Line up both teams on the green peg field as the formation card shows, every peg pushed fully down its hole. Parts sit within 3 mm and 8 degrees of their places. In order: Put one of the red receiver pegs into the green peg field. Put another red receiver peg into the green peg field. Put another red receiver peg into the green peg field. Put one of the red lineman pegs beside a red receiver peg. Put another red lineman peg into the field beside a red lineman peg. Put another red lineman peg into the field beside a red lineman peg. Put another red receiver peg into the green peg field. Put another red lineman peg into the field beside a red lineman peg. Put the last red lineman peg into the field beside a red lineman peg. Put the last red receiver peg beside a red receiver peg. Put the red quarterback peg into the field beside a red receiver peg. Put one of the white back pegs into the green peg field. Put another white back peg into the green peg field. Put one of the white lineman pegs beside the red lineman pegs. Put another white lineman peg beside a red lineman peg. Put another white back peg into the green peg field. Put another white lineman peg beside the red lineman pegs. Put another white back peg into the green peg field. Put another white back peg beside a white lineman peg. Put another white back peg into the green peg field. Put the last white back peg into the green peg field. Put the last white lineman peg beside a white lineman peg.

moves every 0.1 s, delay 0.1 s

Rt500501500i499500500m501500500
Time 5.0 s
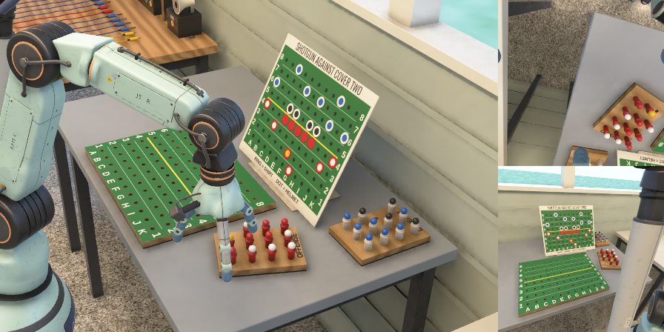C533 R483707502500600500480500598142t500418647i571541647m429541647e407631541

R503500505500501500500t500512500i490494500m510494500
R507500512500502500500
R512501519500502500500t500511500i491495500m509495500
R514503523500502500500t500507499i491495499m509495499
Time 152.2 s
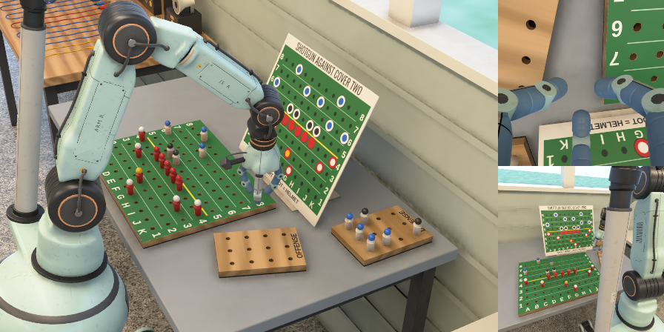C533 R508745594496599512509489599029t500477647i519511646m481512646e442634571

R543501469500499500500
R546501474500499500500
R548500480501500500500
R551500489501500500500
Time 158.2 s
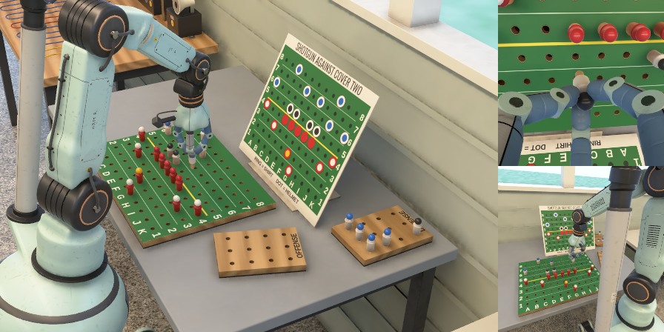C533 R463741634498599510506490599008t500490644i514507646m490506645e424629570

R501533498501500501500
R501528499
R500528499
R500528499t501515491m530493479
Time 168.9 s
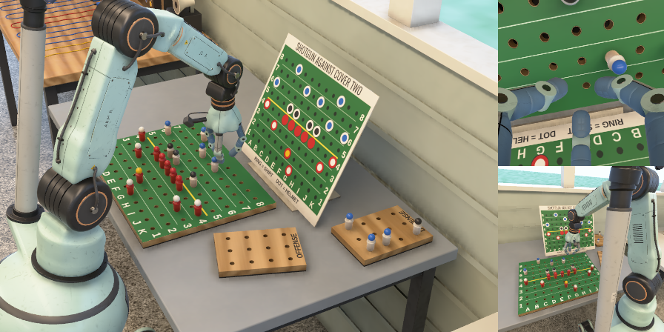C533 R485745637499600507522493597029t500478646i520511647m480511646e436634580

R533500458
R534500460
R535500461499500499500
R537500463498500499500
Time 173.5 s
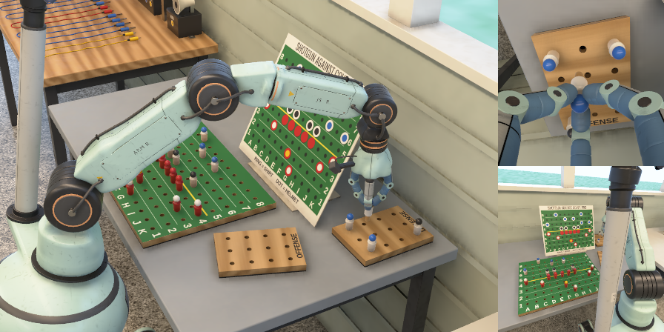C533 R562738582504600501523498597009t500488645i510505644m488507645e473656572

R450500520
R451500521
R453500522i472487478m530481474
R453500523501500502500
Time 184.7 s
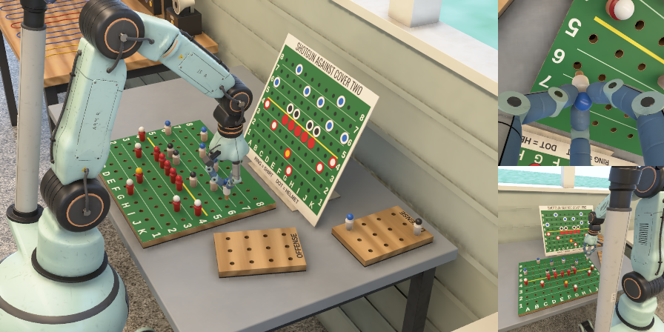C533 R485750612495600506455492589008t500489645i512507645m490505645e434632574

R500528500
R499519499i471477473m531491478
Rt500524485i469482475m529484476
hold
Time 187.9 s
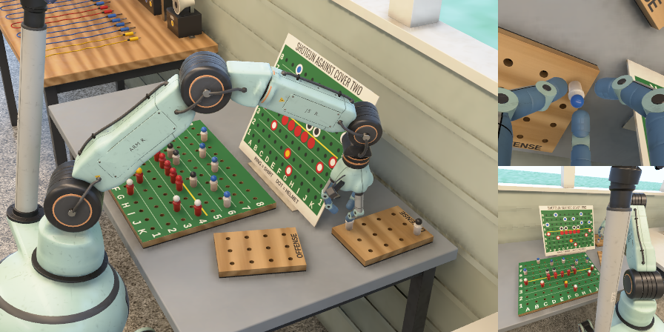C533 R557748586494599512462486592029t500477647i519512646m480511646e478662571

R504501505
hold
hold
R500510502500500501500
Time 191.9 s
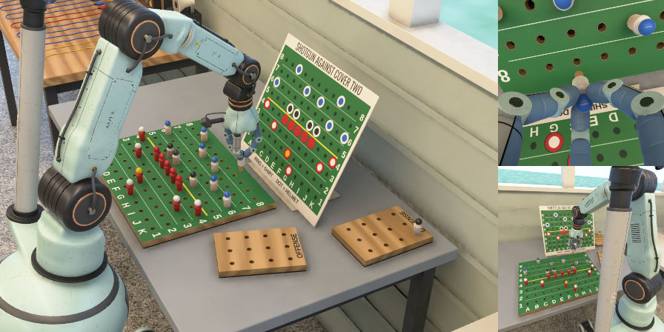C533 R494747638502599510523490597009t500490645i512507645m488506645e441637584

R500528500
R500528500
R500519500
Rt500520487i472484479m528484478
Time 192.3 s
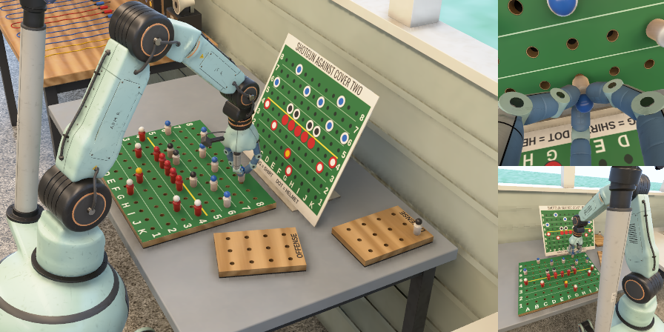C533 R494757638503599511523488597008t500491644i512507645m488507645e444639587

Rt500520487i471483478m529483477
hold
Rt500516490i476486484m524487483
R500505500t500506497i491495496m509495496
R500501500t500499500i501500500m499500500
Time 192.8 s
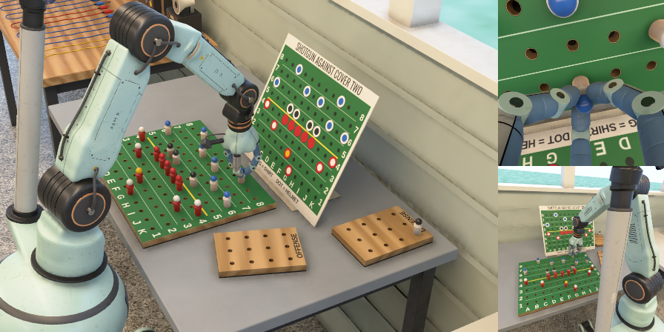C533 R494757638503599512523488597009t500490644i513507645m488507646e444639586

R500500500t500497500i503502500m498502500
Rt500495500i504502500m496502500
Rt500489501i506504500m494504500
Rt500489502i506504501m493504501
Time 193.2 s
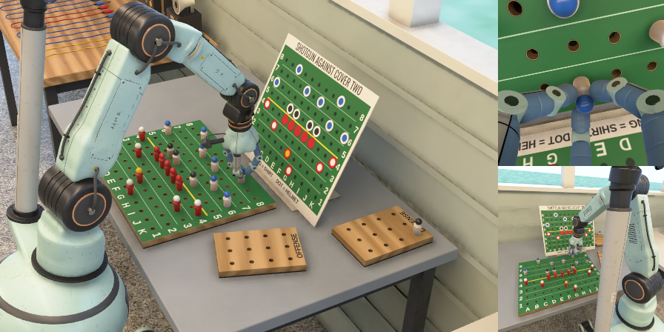C533 R494757638502599511523489597022t500483645i518510646m483509646e444639586

Rt500492502i503502501m496503501
R500497500t500497501
R500484499
R502472494
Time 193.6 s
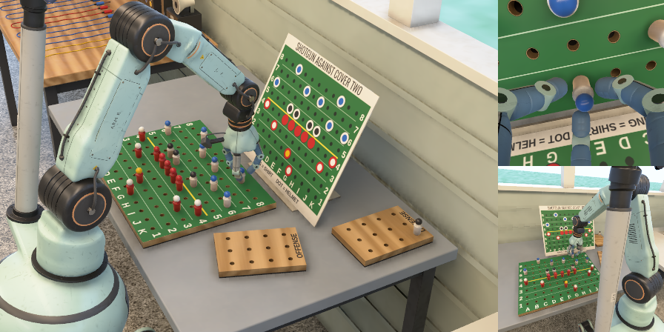C533 R494754638502599511523489597030t500477646i520512646m480512647e443638585

R507473478500500498500
R514482461500500497500
R518491453500500497500
R521497453499500497500
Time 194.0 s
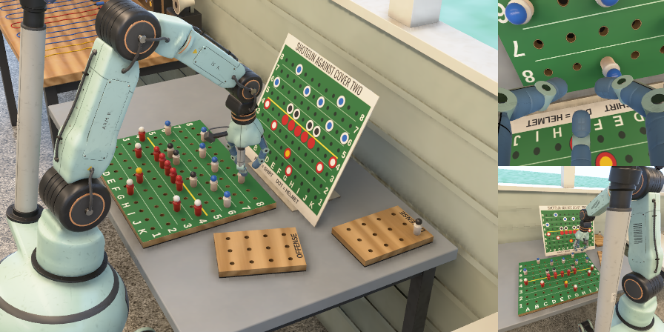C533 R500746622506599512522487597030t500477646i520511646m480512647e437633577

R524500453499500496500
R526500455500501496500
R529500457500501496500
R532500459499500496500
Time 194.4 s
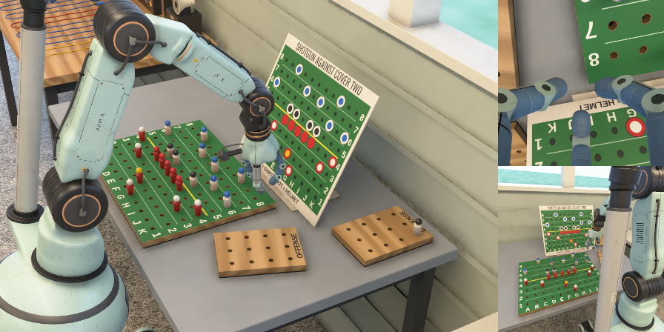C533 R510746604511599512522486597030t500477646i520511646m480512647e438633573

R535501461499500496500
R538501464499500496500
R541500468500501496500
R543500472500501496500
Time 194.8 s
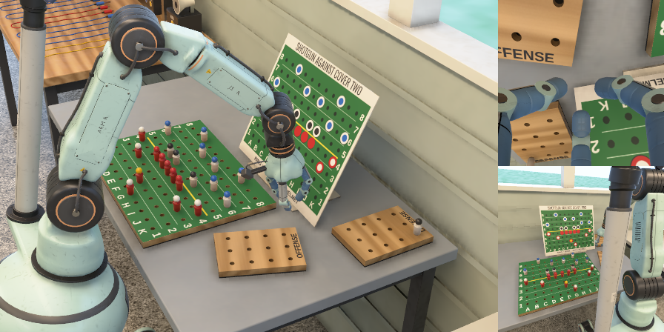C533 R529746587517598512521484596030t500477646i520511646m480512647e445636571

R546501476500500496500
R549501481499500496500
R550500486499501496500
R551500490500501495500
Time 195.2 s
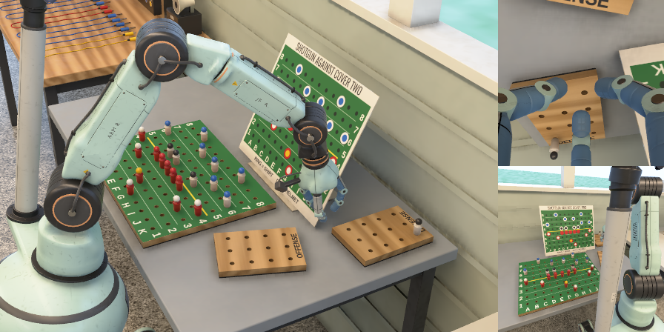C533 R548746580521597511521484596030t500477646i520511646m480512647e459643569

R551501495500500495500
R553501498500500495500
R553501502500500496500
R553502506500500496500
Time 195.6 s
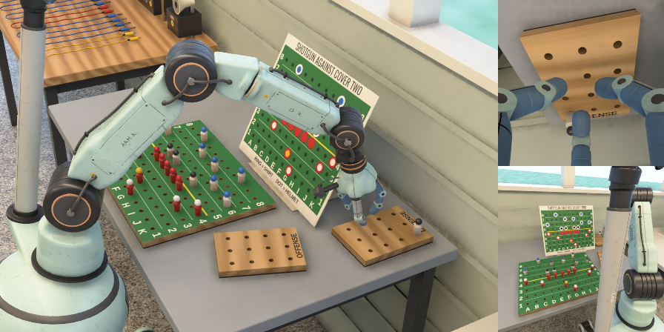C533 R573746579527596511520483597030t500477646i520511646m480512647e473655568

R551504509501500495500
R550506511501501495500
R542506511500501495500
R533506510500500496500
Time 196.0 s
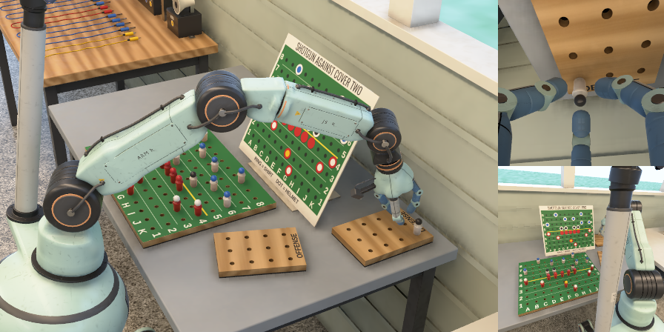C533 R591748582532594511520482596030t500477646i520511646m480512647e486673569

R518504507501500497500
R506502503
hold
hold
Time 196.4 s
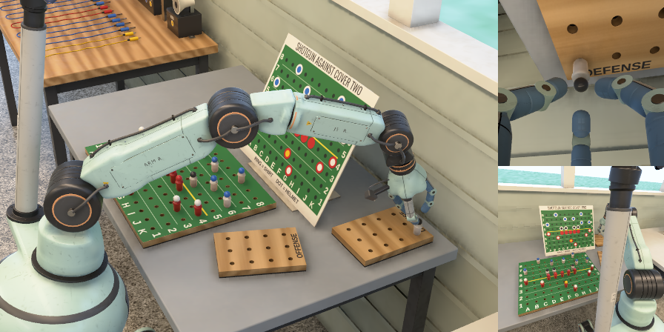C533 R596749584534593512519480596030t500477646i520511646m480512647e489678569

R504509502
R508518503t500505500i495497500m505497500
R508519503t500511500i490494500m510494500
R505513502t500505500i496498500m504497500
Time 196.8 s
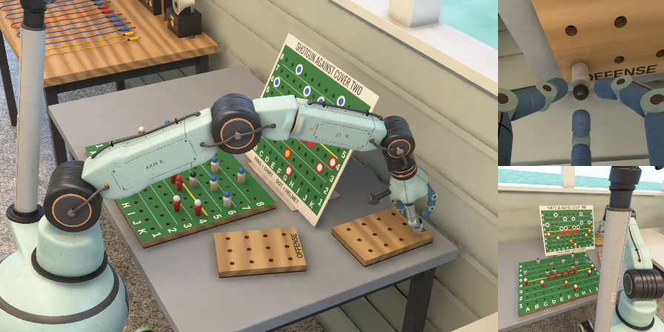C533 R598754585534593512519480596022t500482647i516510647m483510647e491684570

R502506501t500504498i494496497m506496497
Rt500508496i489494494m511493494
Rt500509496i489493494m512493494
Rt500508497i491495496m509495496
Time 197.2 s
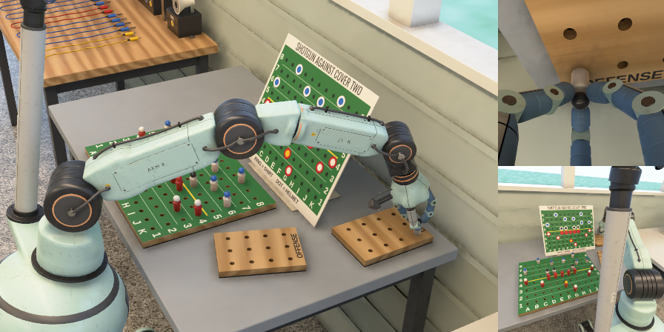C533 R599756585534593512519480596012t500486645i512507645m488507646e492685570

R500497500m509495495
R498484499i490495495m510495495
R495472498t500508497i490494495
R495478499m510494495
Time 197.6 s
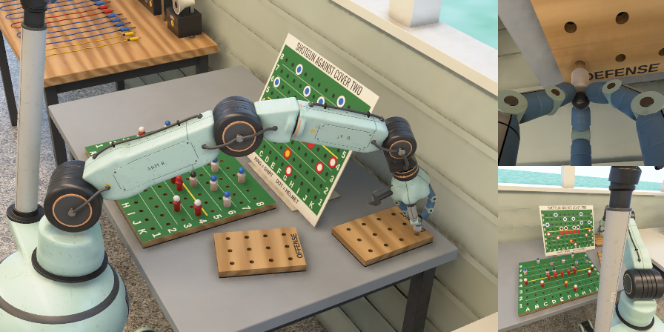C533 R597748584534593512519480596011t500486646i512507646m488507646e490681570

Ri489494494
Rt500508496m510493494
Ri489493494m511493494
R498497499t500511494i486491491m514491491
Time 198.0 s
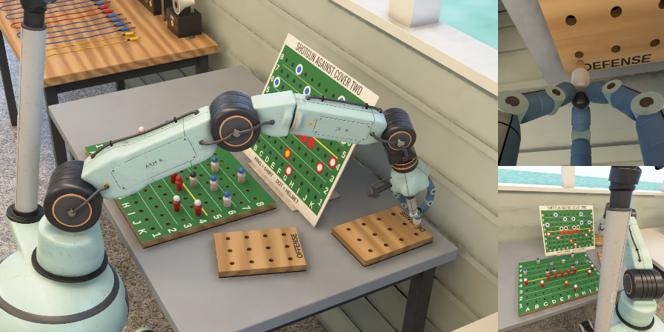C533 R597748585534593512519480596011t500486646i512507646m488507646e490680570

R489483493t500516492i480488487m520488487
R477469488500499501500t500516491i479488486m520488486
R462473489t500517490i478487485m521488485
R452487493499499502500t500518490i478487484m522487485
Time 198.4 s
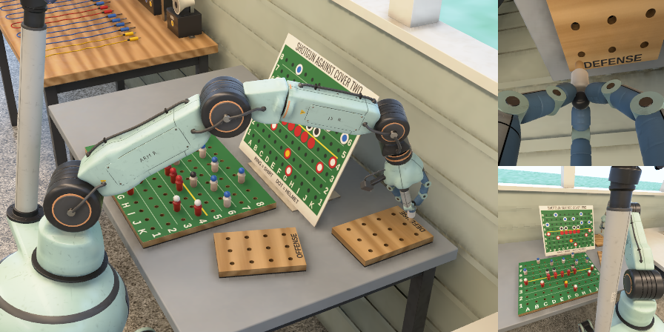C533 R588739581533593513518480596010t500487645i511506645m489507646e481666568

R446495500t500518489i477486483m522487484
R446499507500499502500t500519489i476486482m523486483
R447500512500499502500t500520488i475486481m524485482
R447501515500499503500i474485480m525485482
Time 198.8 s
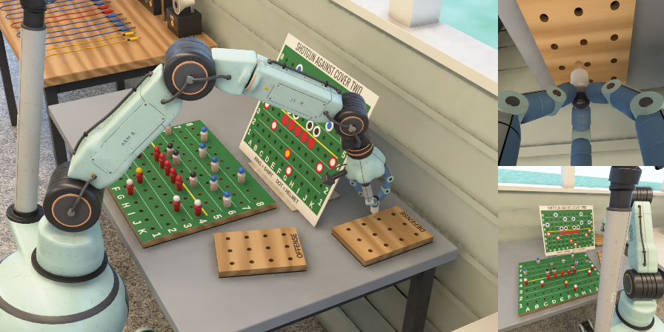C533 R565737583532594513517481597010t500487645i511506645m489507645e464647569

R448500518t500521487i473484479m525484480
R449500520500499502500
R450500522500499502500t500522486i472484477m527484479
R451500523500499503500t500523485i471483476m528483478
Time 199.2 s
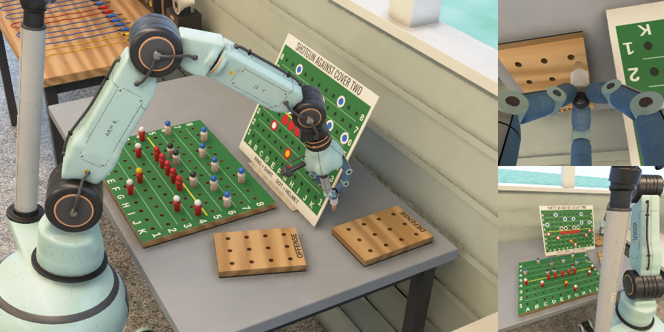C533 R540738593530595513517481597010t500487645i511506645m489507645e448637571

R451500525t500524485i470483475m528483477
R451500526500499502500t500524484i469482474m529482476
R452500526500498502500
R452500527500498503500
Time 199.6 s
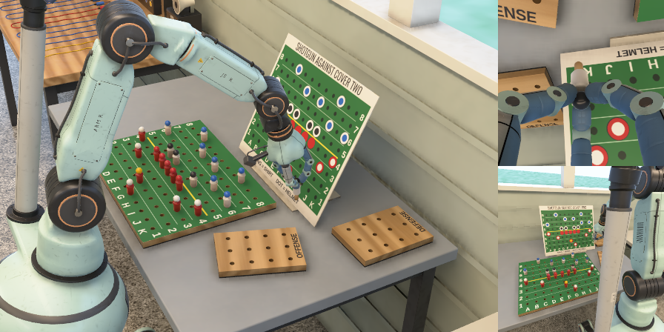C533 R518738604528595514515482597010t500488645i511506645m489507645e434631571

R454500527
R454500528500499502500
R454499528501499502500
R454499529501499502500
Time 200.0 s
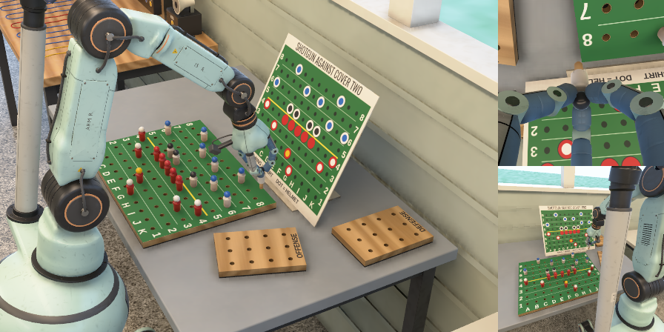C533 R501738615526596514515482597010t500488645i511506645m489507645e424628568

R454500530500499502500
R453500531500499503500
R454500530
R455501531501498502500
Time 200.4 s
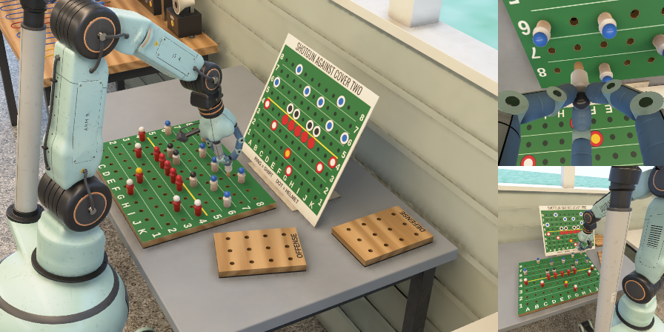C533 R481737627524596514514482597010t500488645i511506645m489507645e420627565

R454502531
R456502531500499502500i468482473m528481476
R462503527500499503500
R471503521
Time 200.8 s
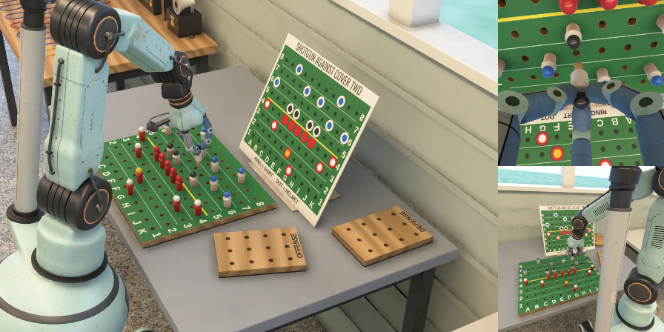C533 R462738640522597515513482598009t500488645i511507645m489507645e421628566

R483502513
hold
hold
hold
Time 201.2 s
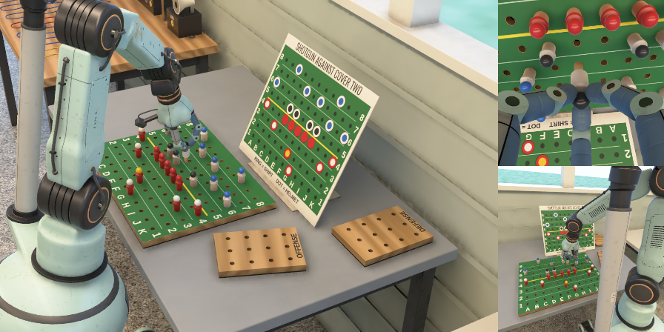C533 R458739643520597515513482598009t500488645i511507645m489507645e422628567

R501515501501499500500
R501529502501499499500
R501532501500500499500
R501527500
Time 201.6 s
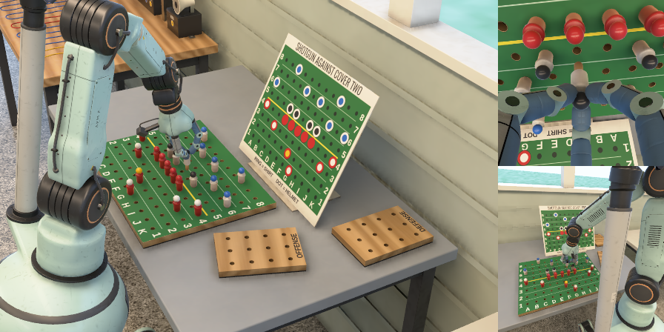C533 R458748644521596516512482598009t500488645i511507645m489507645e425629573

R500528499
R500529500
R500519500
R500511499
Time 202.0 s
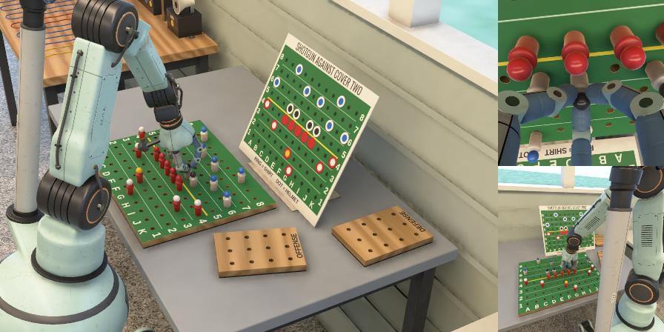C533 R458757644521596516512481597009t500489644i511508645m489507645e427631580

Rt500523486i470481475m531481474
hold
Rt500518490i476485482m525485482
R501505500t500506497i491494495m509494495
R501501500t500499500i501500500m499500500
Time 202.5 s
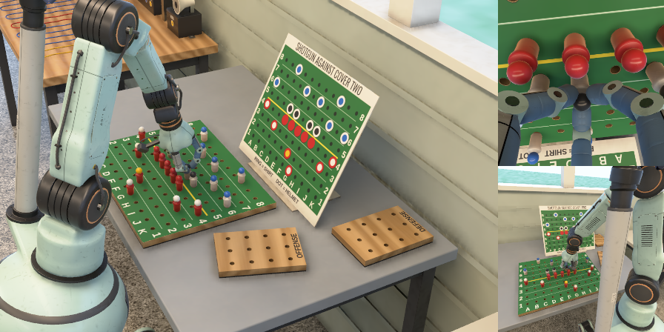C533 R458757644521596516512481597010t500489644i511508645m489508645e427631579

R501500500t500497500i502502500m497501500
Rt500495500i504503500m496502500
Rt500492501i506503500m493503500
Rt500491502i507503501m494503501
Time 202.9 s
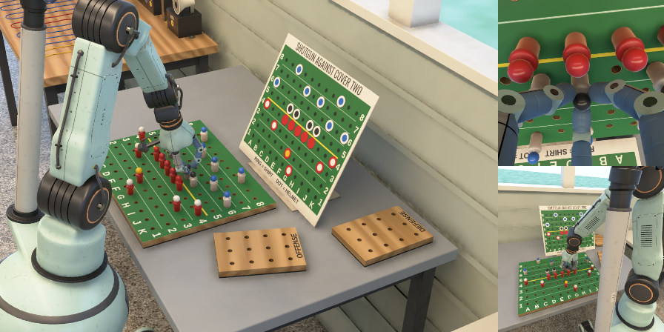C533 R458757643521596516512482598017t500484644i514510645m485509646e427631579

R500497500t500495502i505501501m496502501
R500483500
R500467500t500493500i506503500m494503500
R500455500t500489500i510506500m490506500
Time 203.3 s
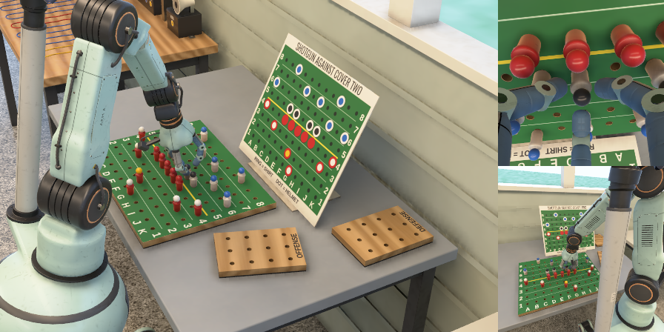C533 R458750643521596516512481598031t500477647i520512646m480512646e425629574

R501449501t500495500i505503500m495503500
R500452501t500487500i512507500m488507500
R500461500t500486500i513507500m487507500
R500479500
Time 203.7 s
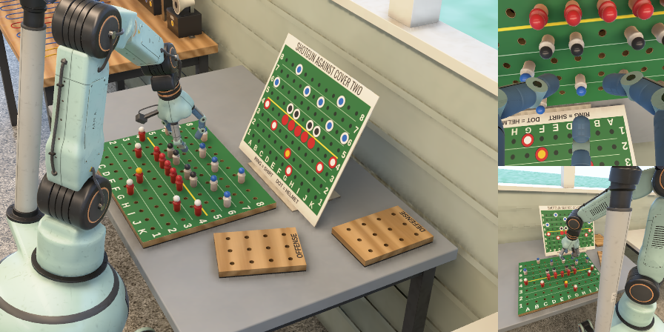C533 R458731644521596516512481598052t500466647i529517646m471517647e420627562

hold
hold
R500500500
hold
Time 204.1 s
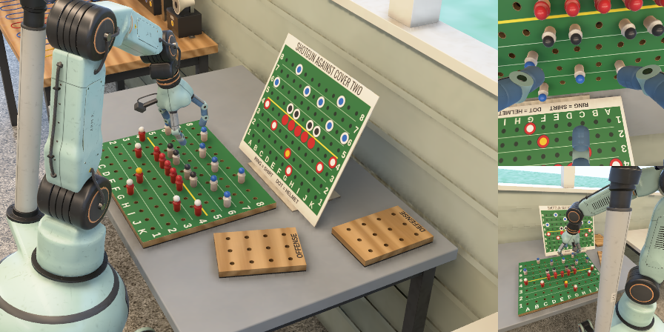C533 R458728644521596516512482598073t500455646i539522646m461522646e420627561

hold
hold
hold
hold
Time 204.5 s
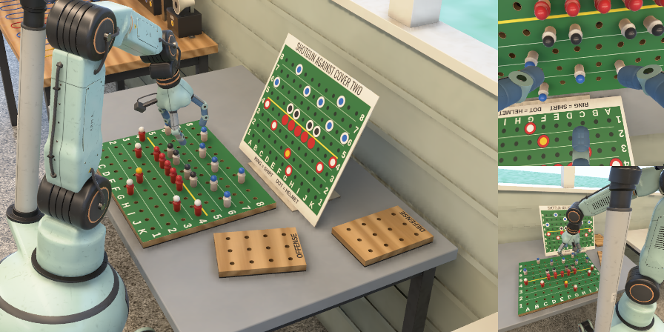C533 R458728644521596516512482598073t500455646i539522646m461522646e420627561

hold
hold
hold
hold
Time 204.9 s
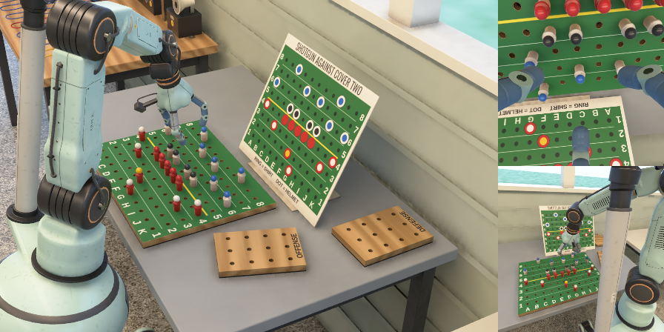C533 R458728643521596516512482598073t500455646i539522646m461522646e420627561

done
